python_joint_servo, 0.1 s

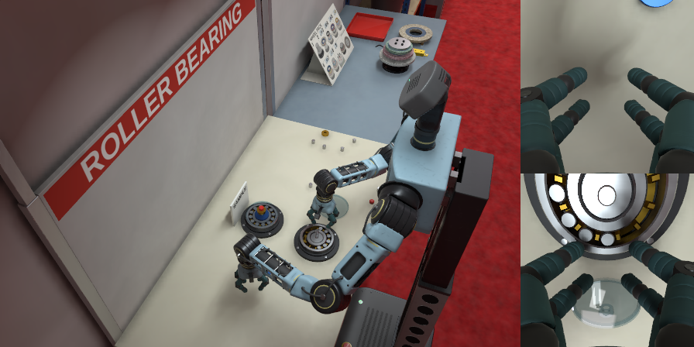R joints 10 11 -50 103 15 -101 53, 334 -31 69, 0 0 -100, 100 -1 0, 40, tips 19 -29 131, 19 28 131, -19 22 130, -19 -23 130. L joints 24 43 -32 86 48 -87 49, 470 331 83, 0 0 -100, -87 -49 0, 37, tips 18 27 131, 19 -27 131, -19 -26 131, -19 26 131. Torso joints 882. Base. Camera 49 1047 1499, 31 -62 -72, -92 -40 -5
right.servo_j([0.183, 0.188, -0.864, 1.805, 0.264, -1.768, 0.917])
right.gripper.move(0.040)
right.move_thumb(0.019, -0.029, 0.131)
right.move_index(0.019, 0.028, 0.131)
right.move_middle(-0.019, 0.022, 0.130)
right.move_ring(-0.019, -0.023, 0.130)
left.servo_j([0.412, 0.754, -0.564, 1.498, 0.838, -1.526, 0.854])
left.gripper.move(0.037)
left.move_thumb(0.018, 0.027, 0.131)
left.move_index(0.019, -0.027, 0.131)
left.move_middle(-0.019, -0.026, 0.131)
left.move_ring(-0.019, 0.026, 0.131)
torso.move(0.882)
base.move(0.000, 0.000, 0.000)

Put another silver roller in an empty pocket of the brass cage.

right.servo_j([0.205, 0.216, -0.825, 1.859, 0.312, -1.829, 0.873])
right.gripper.move(0.044)
right.move_thumb(0.019, -0.030, 0.131)
right.move_index(0.019, 0.030, 0.131)
right.move_middle(-0.019, 0.029, 0.130)
right.move_ring(-0.019, -0.030, 0.131)
